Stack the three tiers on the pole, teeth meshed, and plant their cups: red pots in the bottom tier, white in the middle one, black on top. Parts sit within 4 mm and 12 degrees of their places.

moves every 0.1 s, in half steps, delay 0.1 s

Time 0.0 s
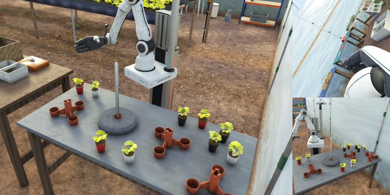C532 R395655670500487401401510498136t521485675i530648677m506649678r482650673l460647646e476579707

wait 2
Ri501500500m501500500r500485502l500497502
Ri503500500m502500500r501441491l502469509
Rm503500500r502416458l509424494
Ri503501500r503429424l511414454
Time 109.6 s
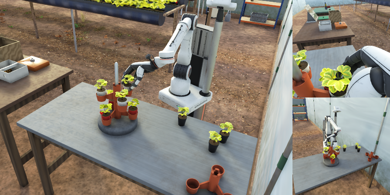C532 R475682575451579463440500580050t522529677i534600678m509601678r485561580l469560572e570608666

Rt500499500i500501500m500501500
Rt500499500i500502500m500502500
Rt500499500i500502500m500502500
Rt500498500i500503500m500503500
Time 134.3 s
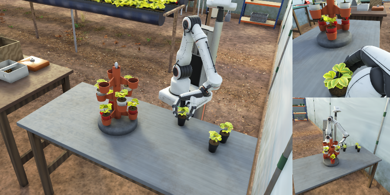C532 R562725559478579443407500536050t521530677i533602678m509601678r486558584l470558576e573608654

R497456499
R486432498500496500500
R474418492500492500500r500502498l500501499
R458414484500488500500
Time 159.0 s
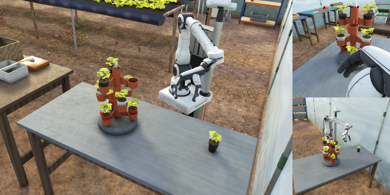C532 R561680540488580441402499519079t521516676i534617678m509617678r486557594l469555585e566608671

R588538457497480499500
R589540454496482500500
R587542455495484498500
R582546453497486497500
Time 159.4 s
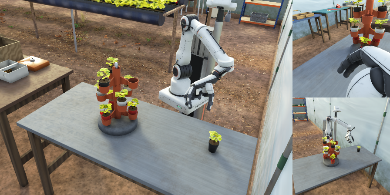C532 R580688530495578438400499507079t521516676i534617678m509617678r486557594l469555585e570608659

R573548452497488497500
R564550452497490499500
R548544459
R526532471499496498500
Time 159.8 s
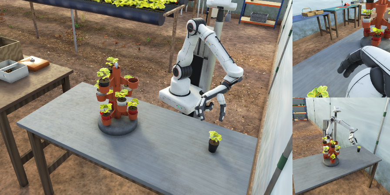C532 R596699520499577436400499500079t521516676i534617678m509617678r486557594l469555585e579610646

R513518485
hold
hold
hold
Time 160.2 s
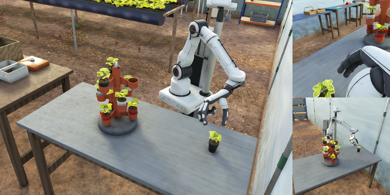C532 R598702517500577436400499499079t521516676i534617678m509617678r486557594l469555585e582611641

R499520494
R500542485
R499556474
R498560470t501504500i500497500m500497500
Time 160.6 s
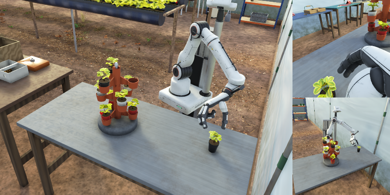C532 R599708515501577436400500499079t521516676i534617678m509617678r486557594l469555585e584612638

R498562466t501506500i500495500m500495500
R498556461i500495500m500495500
R500546465t500505500i500495500m500495500
R499534472i500499500m500498499r500500499l501500499
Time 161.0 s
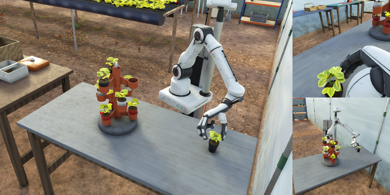C532 R599722506500577436400499499069t522522676i534612678m509612678r486557594l469555585e589617627

R498516486t499500500i500498500m500498500r499500500l501500500
R500504496t500501500m500499500
Rt500504500i499497500m500497500r500500498l500501498
Rt500501500i500499500m500499500r501500500l500501500
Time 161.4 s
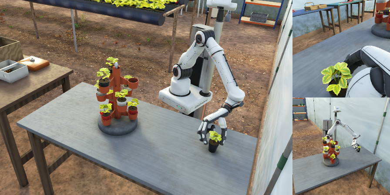C532 R599725503501577436400500499062t521525676i533609678m509609678r486557593l470556583e590620622

Rl500500501
Rt500498500m500501500r500500501
R499496503
hold
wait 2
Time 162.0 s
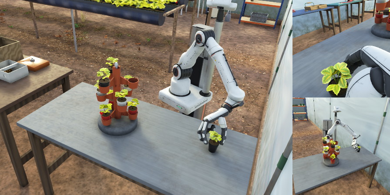C532 R599725503501577436400500499064t521524676i534609678m509609678r486557594l470555585e590620623

R498498501t500505500i500495500m500495500
hold
Ri500495500m500495500
Rt500504500i500495500m500495500
Ri500495500m500495500
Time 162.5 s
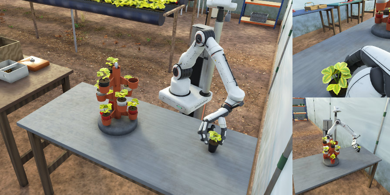C532 R599725503501577436400500498054t521528677i534603678m509604678r486557594l470555585e590620623

Rt500499500i500499500m500495500
Ri500501500m500495500
Rt500504500i499498500m500499500l501500499
Rt500510499i499496499m500499499r500501496l501501497
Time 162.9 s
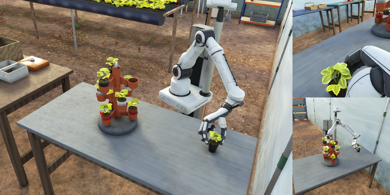C532 R599725503501577436400500499052t521527677i534602678m509599678r486557594l470555585e590620623

Rt501512498i499495499m500499499r500500496l501501496
Rt500510498r500500496
Ri500494500m500495499r500500496l501501496
Ri500494499r500500496
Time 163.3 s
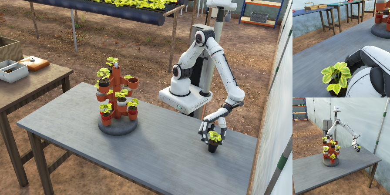C532 R599725503501577436400500499049t521530676i534601678m509600678r486557589l470557580e590620623

Rt501509499r500501496l501501497
Rr500501496l500500497
R499486503
R499466503r499501496l500501497
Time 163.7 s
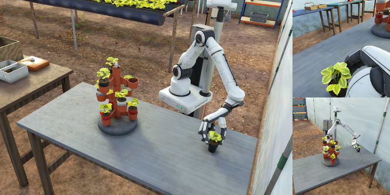C532 R599724504501577436400500499049t521530677i534600678m509600678r486558584l470557576e590619623

R487442506499502498500
R465426515500506500500r499501497l500501497
R444420527500508500500
R431424533500510500500r500502498l500501498
